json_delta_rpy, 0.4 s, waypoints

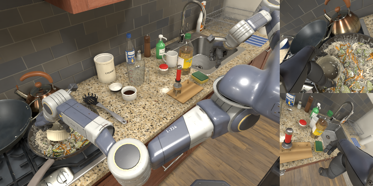R 360 -189 250, 5 -1 -100, 77 -64 4, 49, tips 15 14 124, 24 79 125, 6 79 125, -10 41 66, -22 39 59. L 583 558 168, 7 -12 -99, -88 -47 0, 83, tips 14 3 125, 23 -97 127, 6 -94 126, -10 -43 56, -22 -42 51. Base. Camera -38 622 759, 60 -48 -64, -66 -75 -4

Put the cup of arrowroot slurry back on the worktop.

{"right": {"position": {"x": 0.1, "y": -0.2, "z": -0.1}, "grip": 0.51, "thumb": {"thumb_x": -0.7, "thumb_y": 0.3, "thumb_z": -0.1}, "index": {"index_x": -0.1, "index_y": 1.0, "index_z": -0.1}, "middle": {"middle_x": 0.0, "middle_y": 0.1, "middle_z": 0.0}, "ring": {"ring_x": 0.0, "ring_y": 0.0, "ring_z": 0.2}, "little": {"little_x": 0.3, "little_y": -0.1, "little_z": -0.6}}, "left": {"position": {"x": -2.6, "y": -22.8, "z": 16.8}, "rotation": {"roll": -23.9, "pitch": -12.5, "yaw": 3.0}, "grip": 0.71, "thumb": {"thumb_x": 1.0, "thumb_y": -31.0, "thumb_z": 0.0}, "index": {"index_x": -1.5, "index_y": 7.3, "index_z": 1.1}, "middle": {"middle_x": 0.9, "middle_y": 15.4, "middle_z": -1.1}, "ring": {"ring_x": -0.3, "ring_y": 0.5, "ring_z": 0.5}, "little": {"little_x": 0.4, "little_y": 0.0, "little_z": 0.0}}, "base": {"forward": -0.1, "left": -0.1, "turn_left": 0.0}}
